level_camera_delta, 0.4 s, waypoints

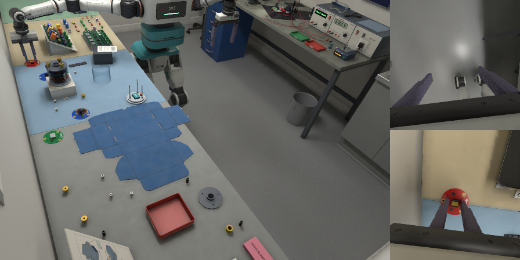R -856 922 1479, 0 100 0, 87 0 49, 33. L 241 714 1529, 0 100 0, -86 0 -51, 128. Base. Camera 948, 8 68 73, 99 -11 0

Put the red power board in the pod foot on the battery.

R500509500500500500467 L500500500
